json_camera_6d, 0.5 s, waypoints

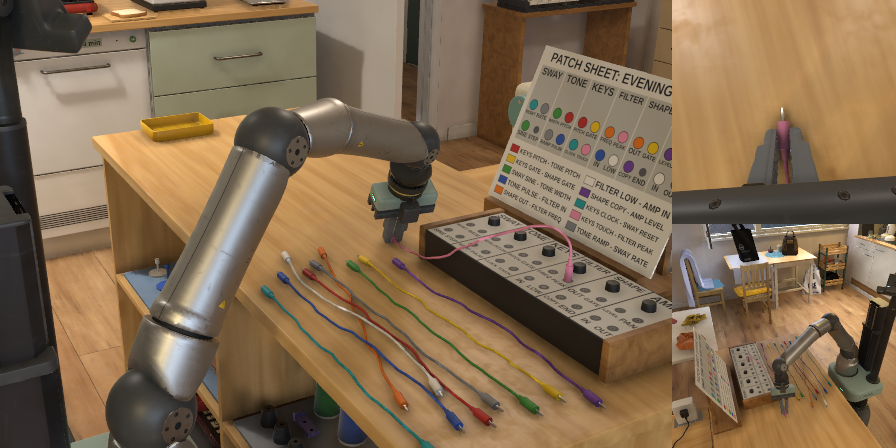R 104 19 1662, -13 68 72, 95 -12 29, 11. Base. Camera 677, 0 -92 -39
{"arm": {"position": [0.104, 0.019, 1.662], "rotation": [-0.287, -0.724, 0.627, 0.948, -0.123, 0.292], "gripper": 0.011}, "base": [0.000, 0.000, 0.000]}

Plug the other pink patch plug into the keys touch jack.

{"arm": {"position": [0.105, -0.023, 1.643], "rotation": [-0.312, -0.704, 0.638, 0.942, -0.144, 0.302], "gripper": 0.000}, "base": [0.000, 0.000, 0.000]}
